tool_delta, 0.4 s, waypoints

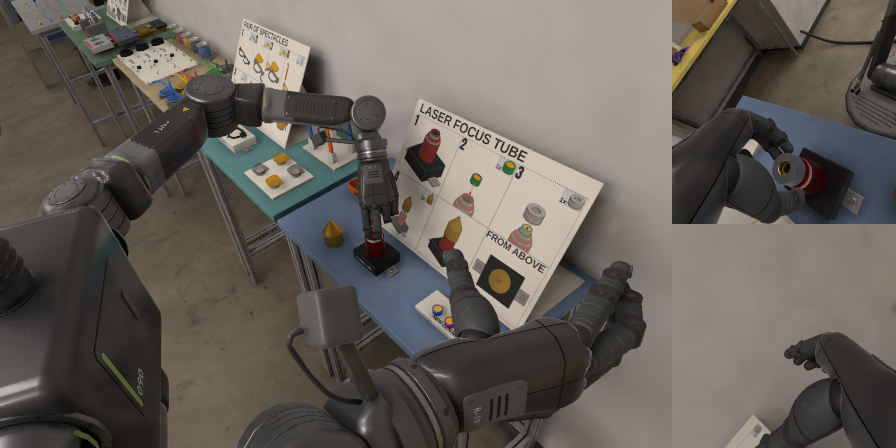R 110 285 243, 36 18 92, 93 -6 -35, 96, tips 15 -12 123, 21 106 124, 4 106 125, -13 107 122, -28 104 102. L -17 656 721, 0 100 0, -1 0 100, 38, tips 15 -21 124, 24 -73 125, 6 -73 125, -10 -40 66, -21 -39 59. Base. Camera 756, -10 66 74, 99 14 0

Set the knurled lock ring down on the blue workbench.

R501501500500500500500t500500500 L499498500500500605499t500500500r500500500l500500500 B500500500
